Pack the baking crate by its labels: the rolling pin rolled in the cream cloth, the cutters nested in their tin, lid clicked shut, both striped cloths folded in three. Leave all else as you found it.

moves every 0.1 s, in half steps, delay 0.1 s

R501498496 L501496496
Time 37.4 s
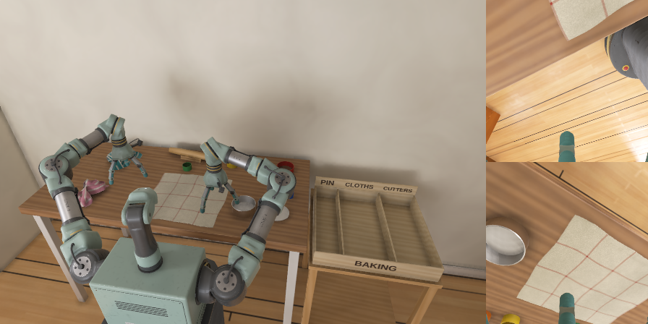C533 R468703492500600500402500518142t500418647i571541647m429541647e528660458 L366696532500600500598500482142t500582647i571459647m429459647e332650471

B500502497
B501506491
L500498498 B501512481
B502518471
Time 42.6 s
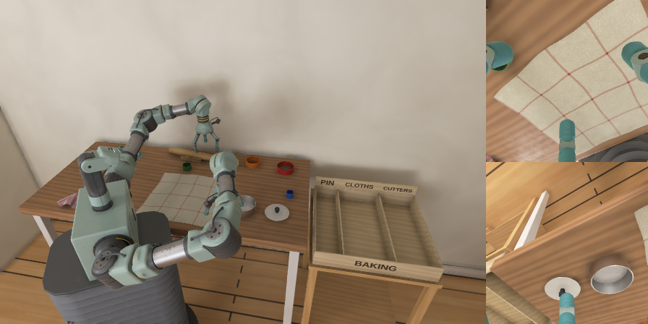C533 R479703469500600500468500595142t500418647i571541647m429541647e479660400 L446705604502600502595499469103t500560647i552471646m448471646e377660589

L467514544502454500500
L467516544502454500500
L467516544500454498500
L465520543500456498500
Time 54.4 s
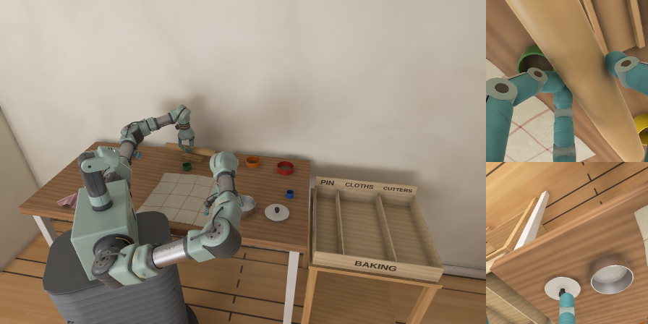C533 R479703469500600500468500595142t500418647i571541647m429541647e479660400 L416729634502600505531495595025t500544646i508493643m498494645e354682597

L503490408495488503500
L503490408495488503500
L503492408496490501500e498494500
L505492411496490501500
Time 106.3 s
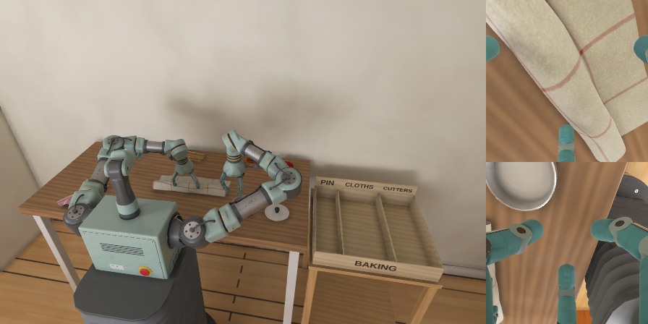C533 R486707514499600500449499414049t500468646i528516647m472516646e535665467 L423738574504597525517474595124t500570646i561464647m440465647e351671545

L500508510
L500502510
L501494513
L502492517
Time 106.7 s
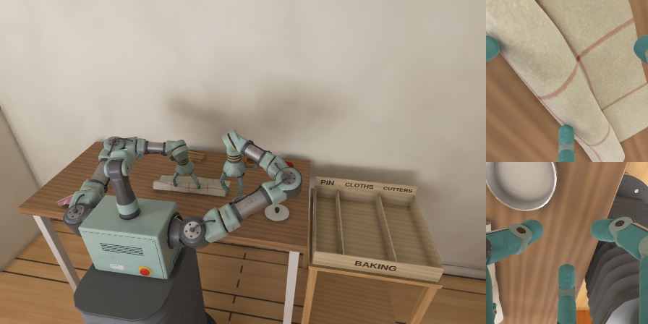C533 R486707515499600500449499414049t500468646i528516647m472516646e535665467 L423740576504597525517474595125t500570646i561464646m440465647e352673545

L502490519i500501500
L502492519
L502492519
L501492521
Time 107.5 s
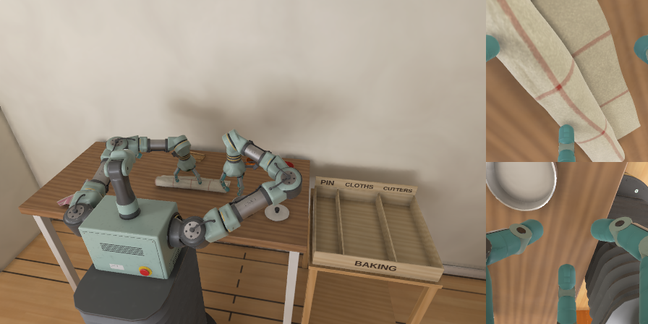C533 R486707515499600500449499414049t500468646i528516647m472516646e535665467 L424738584504597525517474595124t500570646i561465646m440465647e355673545

L504494519
L501496521
L501496521
L501496521
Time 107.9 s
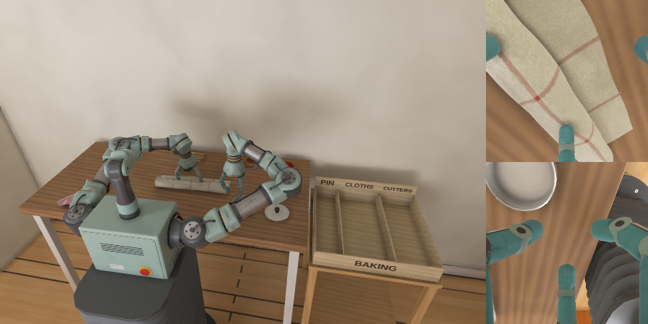C533 R486707515499600500449499414049t500468646i528516647m472516646e535665467 L425738587504597525517474595124t500570646i561465646m440465647e357673545

L501498521
L501498521
L501500521
L501498521
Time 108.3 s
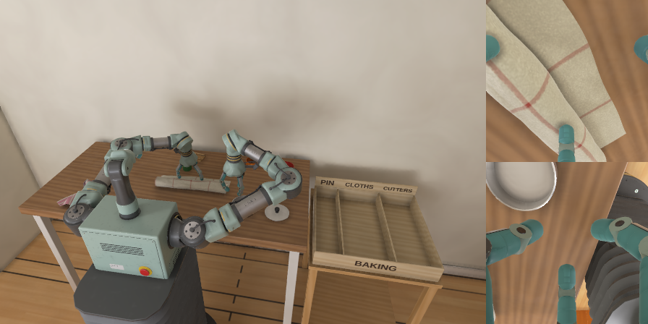C533 R486707515499600500449499414049t500468646i528516647m472516646e535665467 L426738591504597525517474595124t500570646i561465646m440465647e359674545

L502500519
hold
hold
L498498500
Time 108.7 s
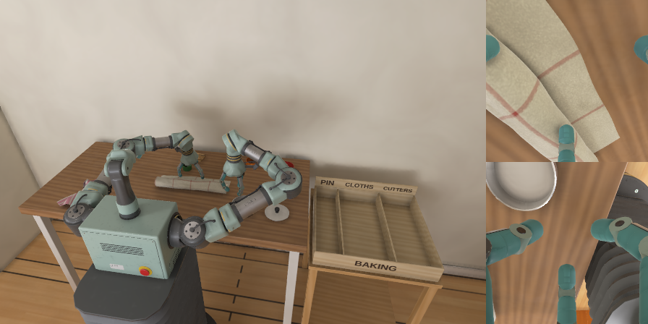C533 R486707515499600500449499414049t500468646i528516647m472516646e535665467 L426738594504597525517474595124t500570646i561465646m440465647e362675545

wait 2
L497486497
L497476493
L495470485
L492474471
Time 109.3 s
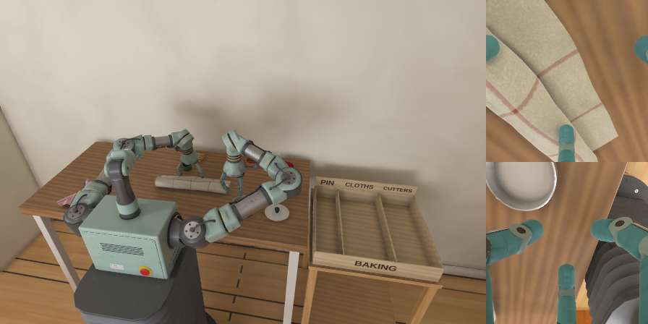C533 R486707515499600500449499414049t500468646i528516647m472516646e535665467 L426736594504597525517474595124t500570646i561465646m440465647e362675545

L489482458
L487490450
L486496445
L486500445
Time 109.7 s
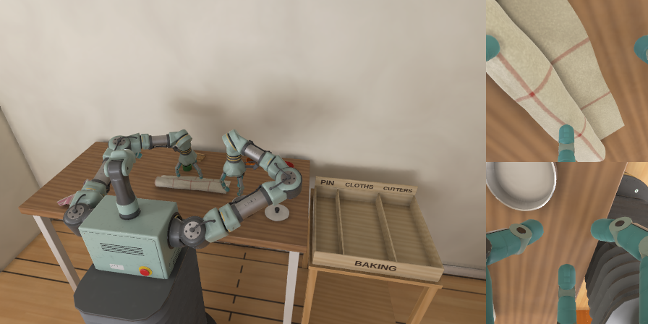C533 R486707514499600500449499414049t500468646i528516647m472516646e535665467 L425734588504597526517474595124t500570646i561465646m440465647e358671545

L489510452
L491522461
L494528472
L494526482
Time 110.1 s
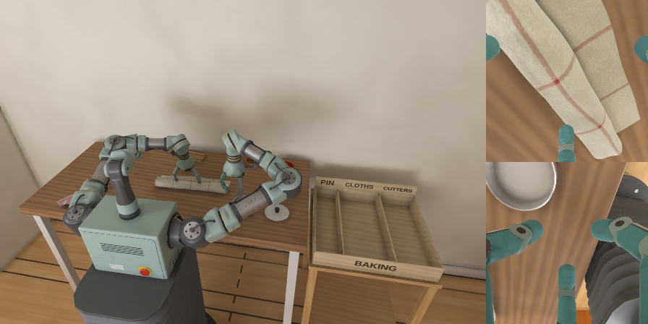C533 R486707514499600500449499414049t500468646i528516647m472516646e535665467 L424736580504597526517474595124t500570646i561465646m440465647e354670545

L497518497
L498514508
L501512513
L501510513
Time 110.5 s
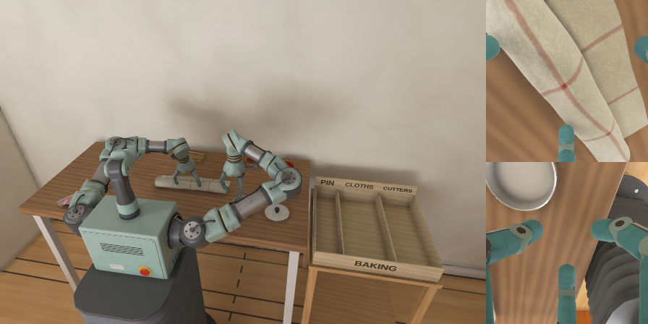C533 R486707515499600500449499414049t500468646i528516647m472516646e535665467 L423740580504597525517474595124t500570646i561465646m440465647e353673545

L501504513
L501496515
L500492516
L500490516
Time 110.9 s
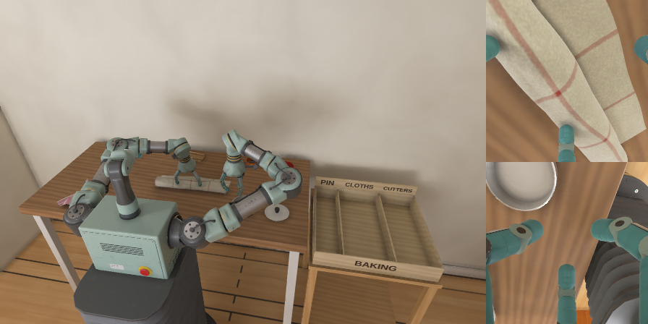C533 R486707515499600500449499414049t500468646i528516647m472516646e535665467 L424741582504597525517474595124t500570646i561465646m440465647e355674546

L502490517
L502492517
L502492519
L502494519
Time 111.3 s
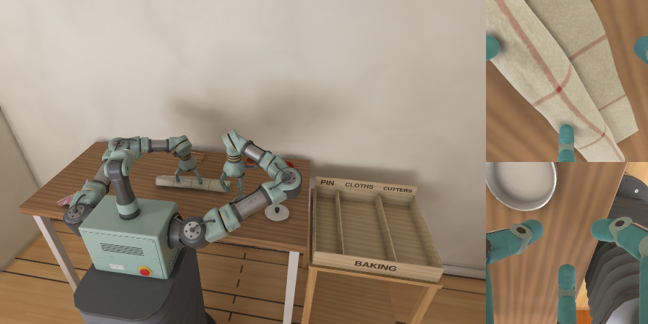C533 R486707514499600500449499414049t500468646i528516647m472516646e535665467 L425740586504597525517474595125t500570646i561465646m440465647e356674545

L502494519
L502494519
L502496519
L502496519i499500500
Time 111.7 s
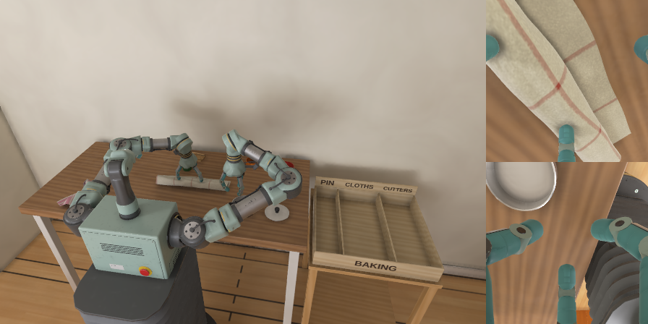C533 R486707514499600500449499414049t500468646i528516647m472516646e535665467 L425739589504597525517474595125t500570646i562465646m440465647e358674545

L502498519m499500499
L502498519i498500501
L501500521
L501500521m499501500
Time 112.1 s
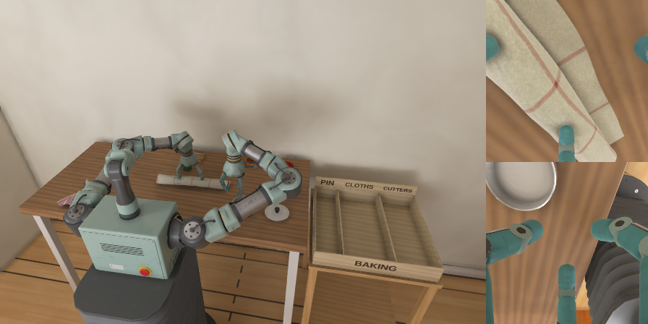C533 R486707514499600500449499414049t500468646i528516647m472516646e535665467 L426738593504597525517475595125t500570646i562464646m439464646e361675545

L501502521i498501501
L502504519
L502504519
L502506517
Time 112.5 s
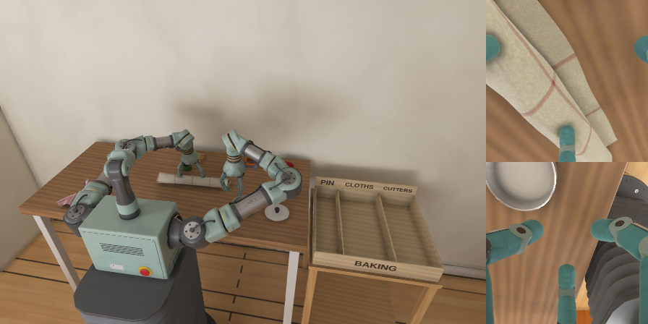C533 R486707514499600500449499414049t500468646i528516647m472516646e535665468 L426738596504597525517475595125t500570646i561465647m439465646e363676545

L501506513
hold
Lm500499501
Li498500500
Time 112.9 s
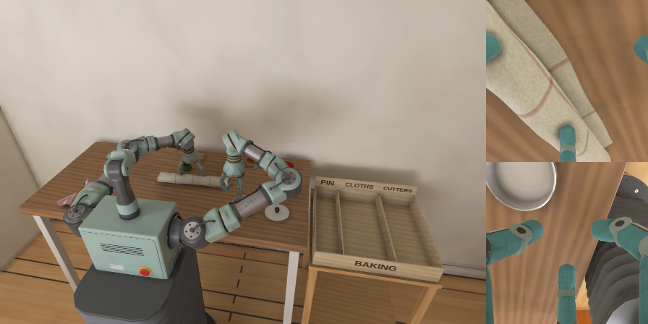C533 R486707514499600500449499414049t500468646i528516647m472516646e535665468 L427738599504597525517475595125t500570646i561465647m439466646e366677544

hold
hold
Li498499500m500498500
hold
hold
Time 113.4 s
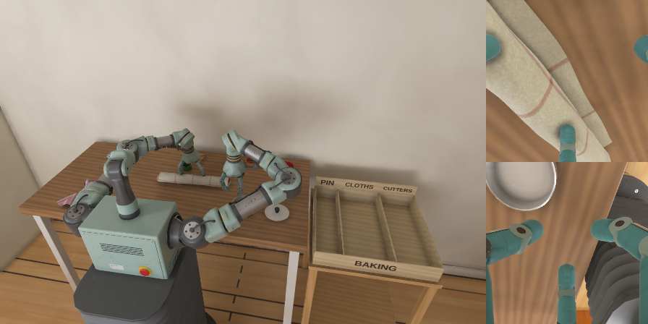C533 R486707514499600500449499414049t500468646i528516647m472516646e535665468 L427738599505597525517475595125t500570646i561465646m439466647e365677545

Lm500498500
hold
L500506500
L501508504i497499501
L502508511
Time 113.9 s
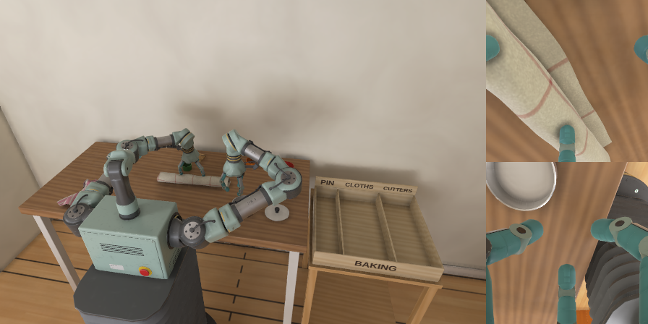C533 R486707514499600500449499414049t500468646i528516647m472516646e535665468 L427738599505597525517475595125t500570646i561465646m439465647e365677545

L501510513
L503510515
L503512515
L501508513
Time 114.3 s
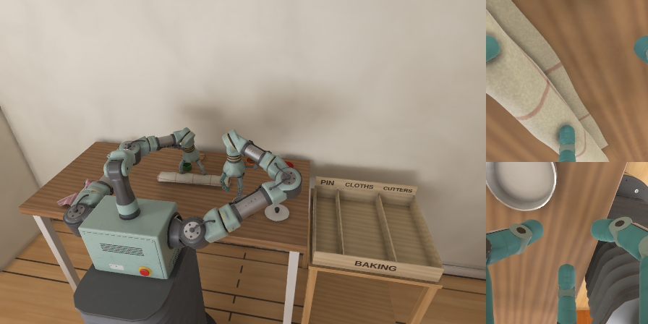C533 R486707514499600500449499414049t500468646i528516647m472516646e535665467 L427738601505597525517475595125t500570646i561465647m439465647e368678544

L501498506
L500486498504500501500
L497476485508500500500m501498499
L494468474513500497500i500501500
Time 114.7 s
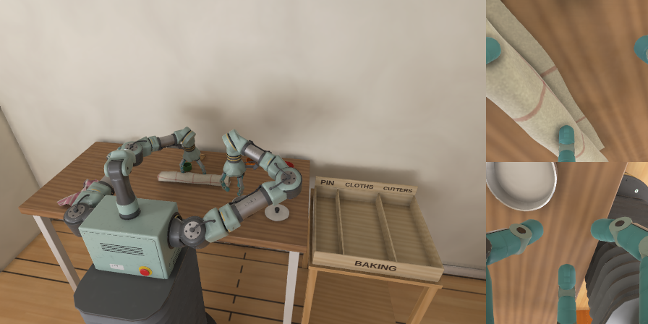C533 R486707515499600500449499414049t500468646i528516647m472516646e535665467 L428738603504597525517474595124t500570646i559464647m439464647e370678544

L490466463515500495500i502501500m500501500
L488474456517500496500
L489486452515500497500
L488498454513500497500
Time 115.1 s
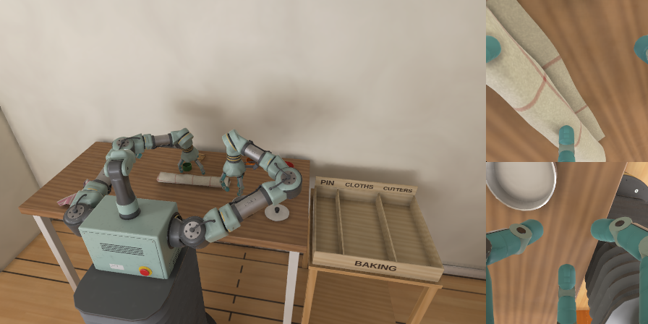C533 R486707514499600500449499414049t500468646i528516647m472516646e535665467 L427733598506594534517465592125t500570646i560465647m439464646e362673544

L491502461511500498500
L492500473
L495498485504500499500
hold
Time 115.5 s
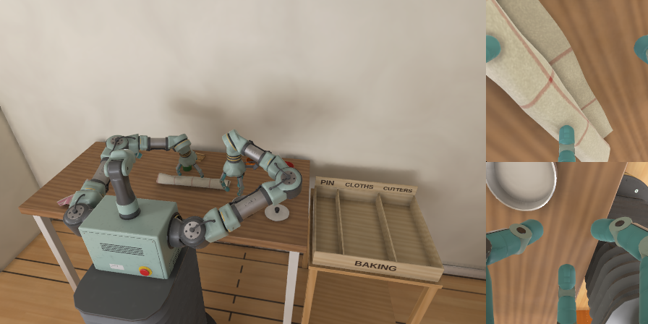C533 R486707515499600500449499414049t500468646i528516647m472516646e535665467 L426734592507591540516460590125t500570646i561465647m439465647e356671545

hold
hold
hold
hold
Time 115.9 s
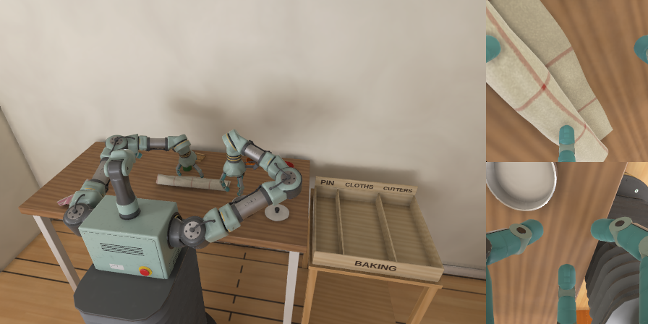C533 R486707515499600500449499414049t500468646i528516647m472516646e535665467 L426734592507591540516459590125t500570646i561465647m439465647e355670545

hold
hold
L497498497
hold
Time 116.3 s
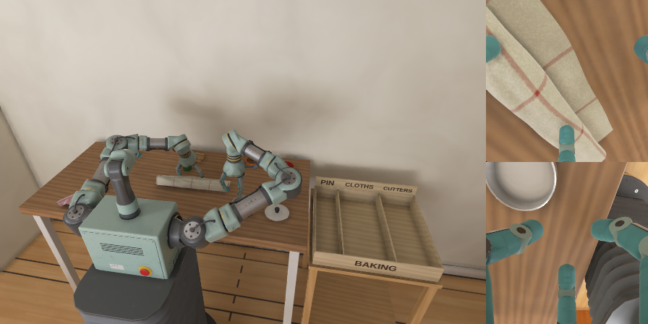C533 R486707514499600500449499414049t500468646i528516647m472516646e535665467 L426734592507591540516459590125t500570646i561465647m439465647e355670545

hold
hold
hold
hold
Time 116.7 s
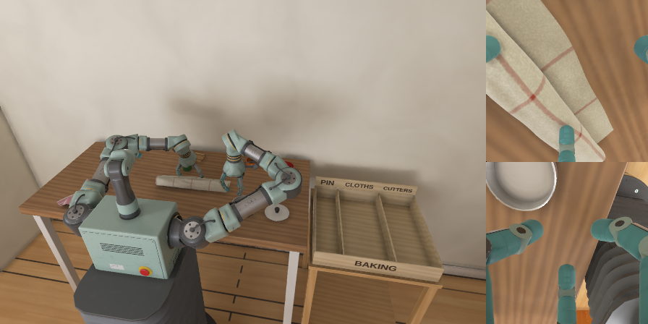C533 R486707515499600500449499414049t500468646i528516647m472516646e535665467 L426734591507591540516459590125t500570646i561465647m439465647e355670545

hold
L497498495
L495498486
L494500474
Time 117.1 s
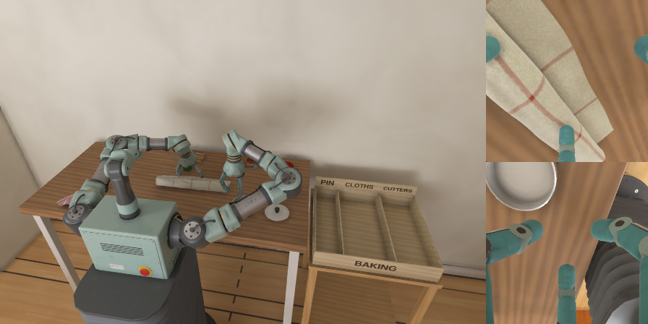C533 R486707515499600500449499414049t500468646i528516647m472516646e535665467 L426734591507591540516459590125t500570646i561465647m439465647e355670545

L491500459
L488502448
L486506445
L488512448
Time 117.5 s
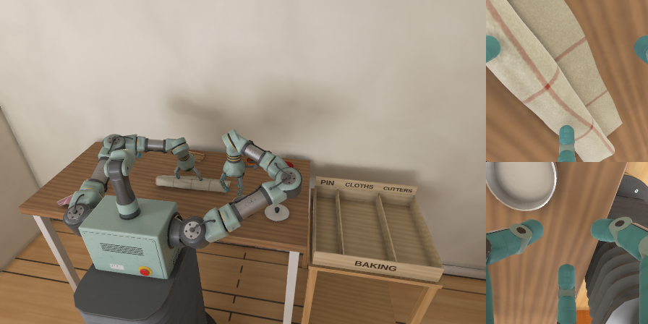C533 R486707514499600500449499414049t500468646i528516647m472516646e535665467 L425734585507591540516459590125t500570646i561465647m439465647e353669545

L491526459
L492538471
L493550484
L496552493
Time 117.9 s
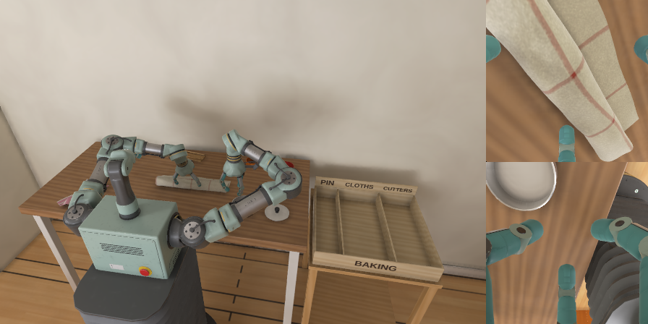C533 R486707514499600500449499414049t500468646i528516647m472516646e535665467 L423739578507591540516459590125t500570646i561465647m439465647e351670545

L497544497
L498532501
L501516506
L501506513
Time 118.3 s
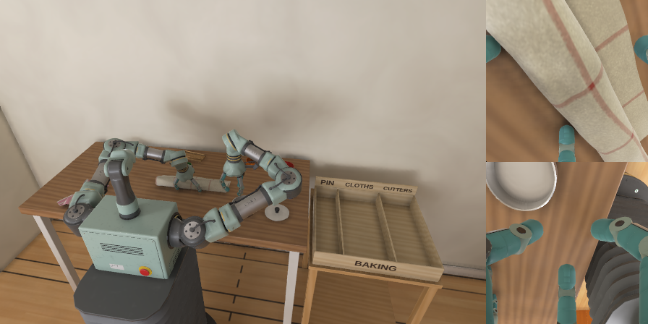C533 R486707515499600500449499414049t500468646i528516647m472516646e535665467 L423747578507591540516459590125t500570646i561465647m439465647e351675546

L502498517
L502498519
L503498521
L501496521
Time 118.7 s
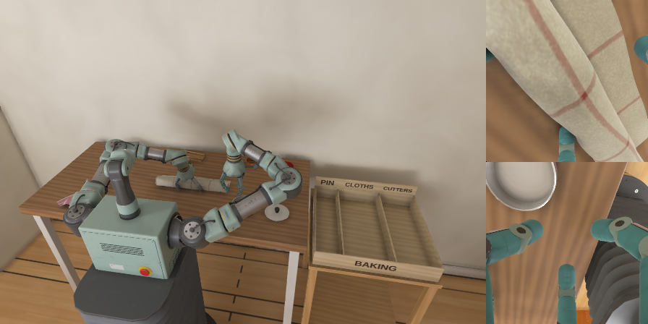C533 R486707514499600500449499414049t500468646i528516647m472516646e535665467 L424747581507591540516459590125t500570646i561465647m439465647e352676546

L502492517
L501486515
L501484515i500501499
L501482515m500501500
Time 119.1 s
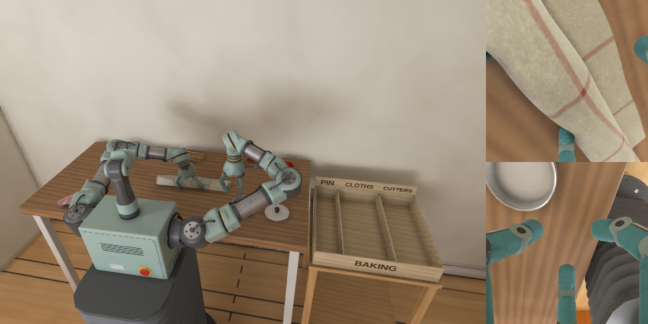C533 R486707514499600500449499414049t500468646i528516647m472516646e535665467 L424746584507591540516459590125t500570646i561464647m439464647e353677546

L501482515
L502482517
L502482519
L502482519i500500501
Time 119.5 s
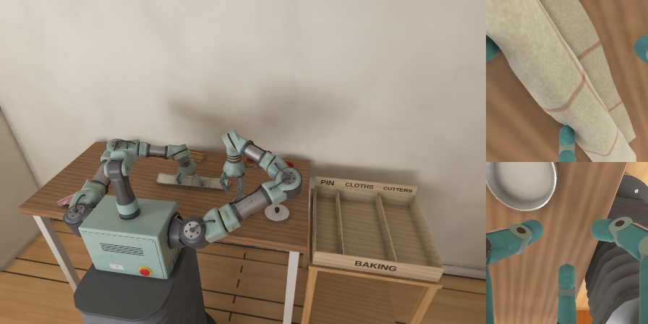C533 R486707515499600500449499414049t500468646i528516647m472516646e535665467 L425744587507591540516459590125t500570646i561465646m439465647e353676546

L502482519
L501484521
L503486523
L503486523i499501500
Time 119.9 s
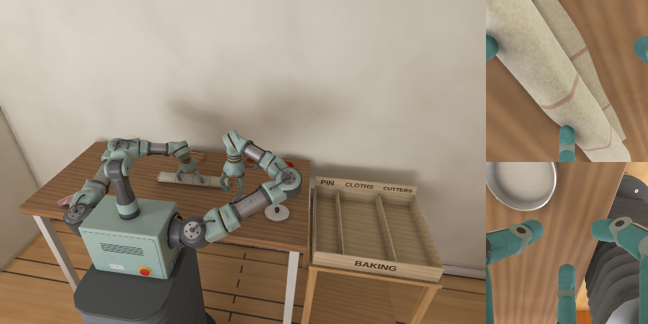C533 R486707514499600500449499414049t500468646i528516647m472516646e535665467 L426741591507591540516459590125t500570646i562464647m439465647e355675546

L502490517
hold
hold
Li498501501m500499500
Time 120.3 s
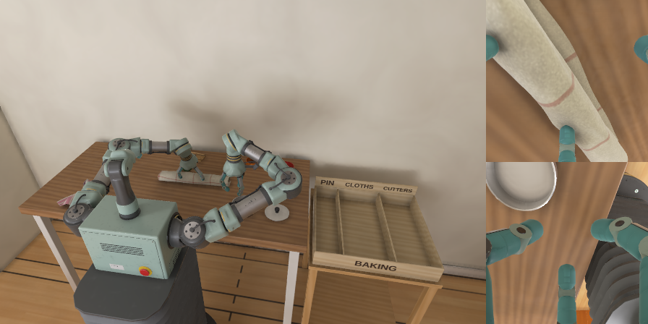C533 R486707514499600500449499414049t500468646i528516647m472516646e535665467 L426740594507591540516459590125t500570646i562465646m439465647e356675546

hold
hold
hold
hold
hold
Li497501501
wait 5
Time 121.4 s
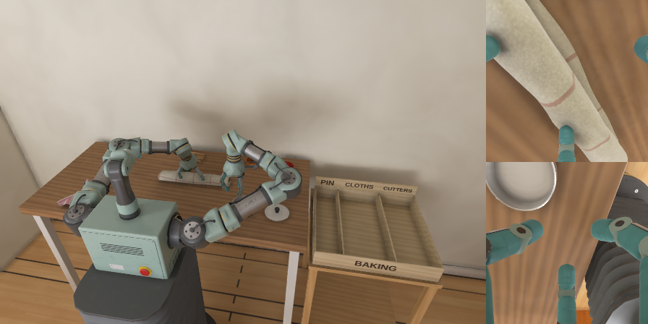C533 R486707514499600500449499414049t500468646i528516647m472516646e535665467 L426740594507591540516459590125t500570646i561465647m439464647e357675546

hold
Li498501500
hold
hold
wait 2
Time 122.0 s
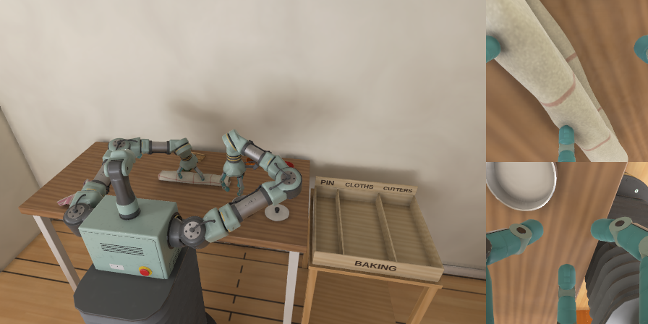C533 R486707514499600500449499414049t500468646i528516647m472516646e535665467 L426740594507591540516459590124t500570646i560465647m439464647e357675546

hold
hold
Li499501500
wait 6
Li499500501
L498498501m500501500
L500494508
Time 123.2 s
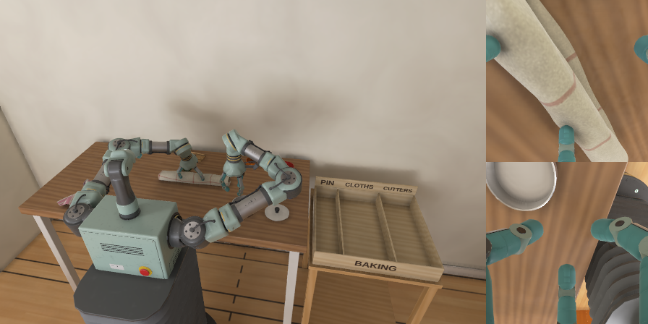C533 R486707514499600500449499414049t500468646i528516647m472516646e535665467 L426740594507591540516459590125t500570646i561465646m439464647e356675546

L501492515
L502490519
L501492521
L503492521
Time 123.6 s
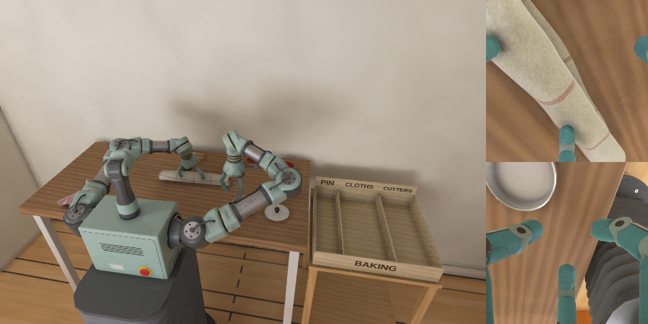C533 R486707514499600500449499414049t500468646i528516647m472516646e535665467 L426739596507591540516459590125t500570646i561465647m439465647e358675546

L503494521
L503494521i499500500
L501494521
L503496521
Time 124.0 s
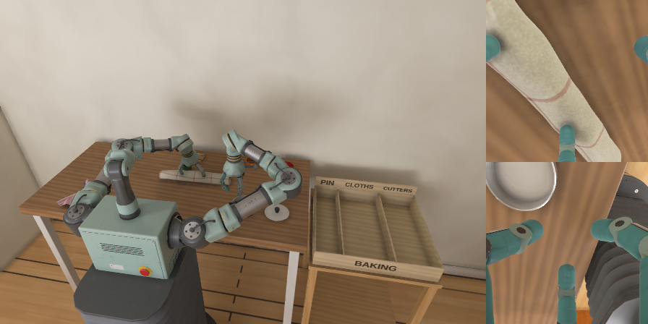C533 R486707514499600500449499414049t500468646i528516647m472516646e535665467 L427738600507591540516459590125t500570646i561465647m439465647e360675545

L503496521
L503496521
L503498521m500499500
L503498521
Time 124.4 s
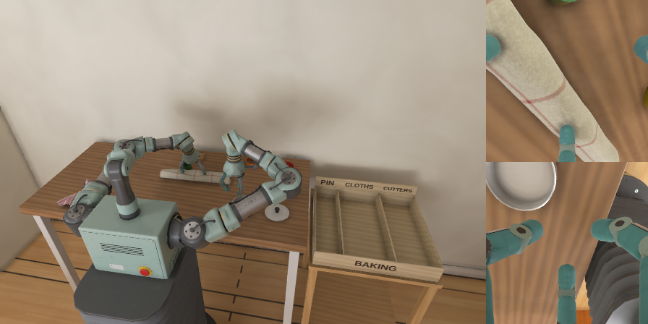C533 R486707514499600500449499414049t500468646i528516647m472516646e535665468 L428737604507591540516460590124t500570646i561465647m439465646e363676545

L503500521
L503500521i499499500
L503502521
L503502521
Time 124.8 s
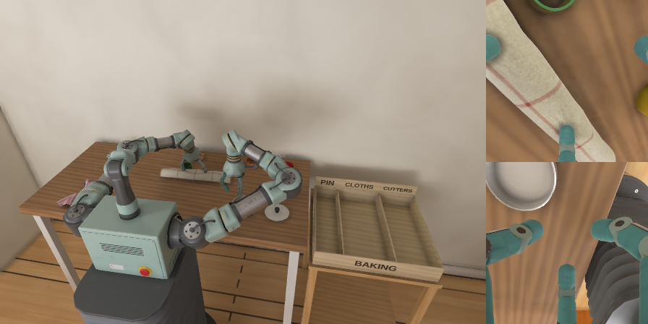C533 R486707514499600500449499414049t500468646i528516647m472516646e535665468 L429737607507591540516459590125t500570646i561465647m439465646e366678545

L503504521
L501504521
L500504516
L500502508
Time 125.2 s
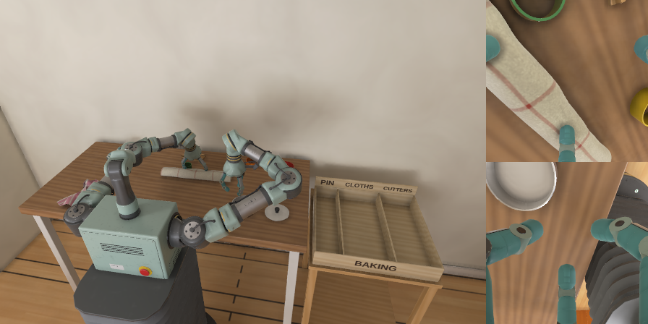C533 R486707514499600500449499414049t500468646i528516647m472516646e535665467 L429737611507591540516459590125t500570646i561465646m439465646e370679544

hold
hold
hold
hold
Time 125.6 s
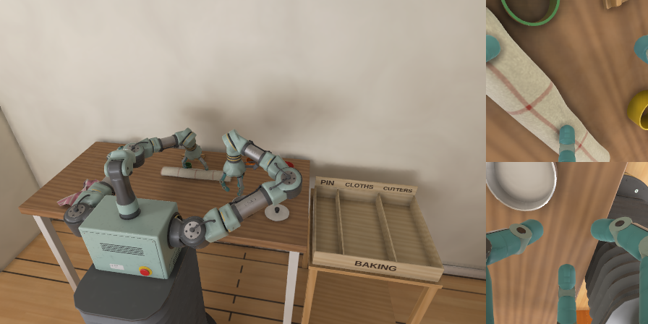C533 R486707515499600500449499414049t500468646i528516647m472516646e535665467 L430737613507591540516459590124t500570646i561465647m439465647e371680544

L497498497
L499496498i499498500
L499492498
L497488497
L496484493
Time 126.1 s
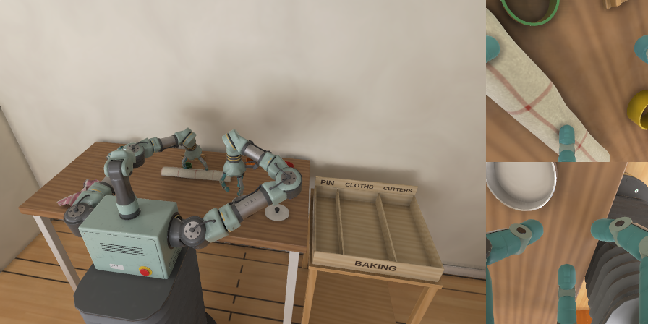C533 R486707515499600500449499414049t500468646i528516647m472516646e535665467 L430737613507591540516459590125t500570646i560464647m439465647e372680544

L493482486i500501500
L493484476496500501500i501501500
L491488469489500502500i501501500
L490496465483500504500
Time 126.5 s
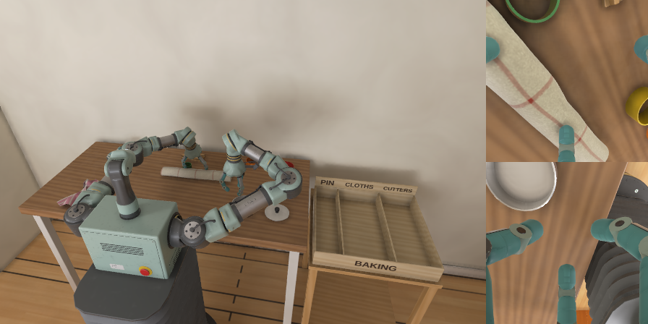C533 R486707515499600500449499414049t500468646i528516647m472516646e535665467 L430735612507591540516459590125t500570646i560464647m439464647e370678544

L488500462479498503500
L491504461476500505500
L491504461479500503500
L491504467483500504500
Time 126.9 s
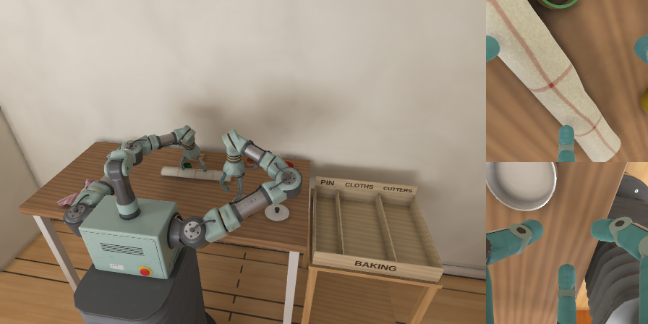C533 R486707515499600500449499414049t500468646i528516647m472516646e535665467 L428735606505595530516470594125t500570646i561465647m439464647e370677543

L491502475487500501500
hold
L496498491
hold
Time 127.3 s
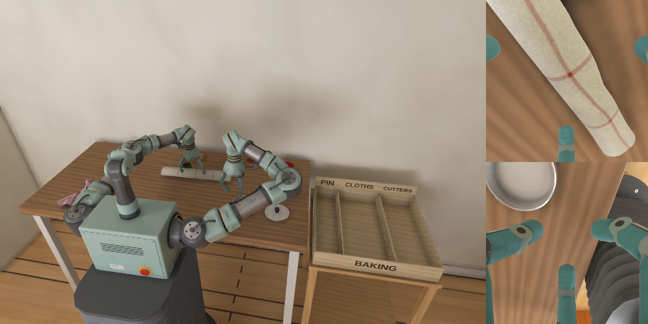C533 R486707514499600500449499414049t500468646i528516647m472516646e535665467 L428736602504598522517478596125t500570646i561465647m439464647e371677543

hold
hold
L497504497
L497512497
L495524497
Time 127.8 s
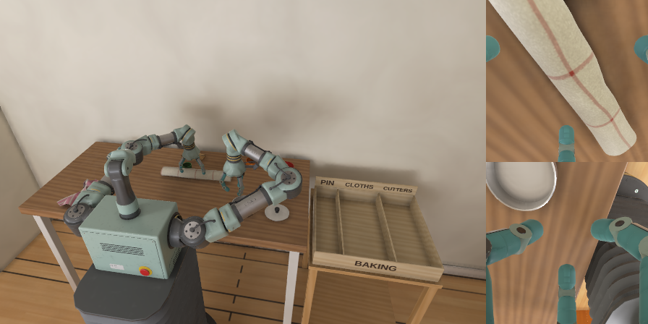C533 R486707514499600500449499414049t500468646i528516647m472516646e535665467 L428736601504598521517479596125t500570646i561465647m439464647e370677543

L495530497500500502500
L495534495
L497534495
L499534496
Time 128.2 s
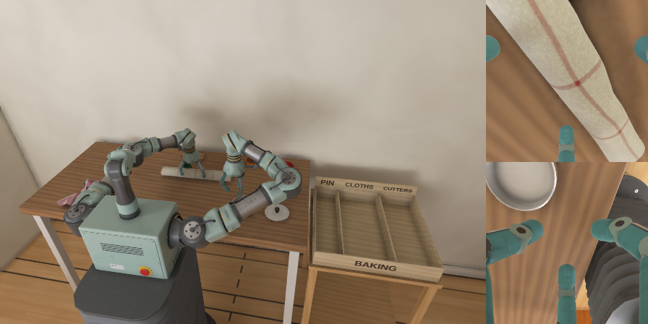C533 R486707515499600500449499414049t500468646i528516647m472516646e535665467 L427741601503598520517479596125t500570646i561465647m439464647e370680544

L497532497
L497528495
L497520495
hold
